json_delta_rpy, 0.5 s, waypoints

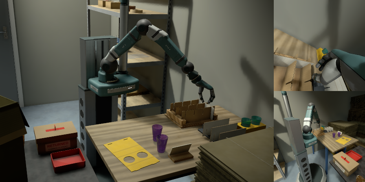R 546 412 139, 13 -1 -99, 69 72 9, 20, tips 15 29 124, 21 65 125, 4 64 126. Base. Camera 1627 -834 760, -78 53 -34, 55 84 4

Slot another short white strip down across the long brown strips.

{"arm": {"position": {"x": 83.2, "y": -32.0, "z": 3.7}, "rotation": {"roll": 12.7, "pitch": 16.7, "yaw": -29.5}, "thumb": {"thumb_x": -0.1, "thumb_y": -0.2, "thumb_z": 0.0}, "index": {"index_x": 0.0, "index_y": 0.1, "index_z": -0.2}, "middle": {"middle_x": 0.0, "middle_y": 0.2, "middle_z": 0.1}}}
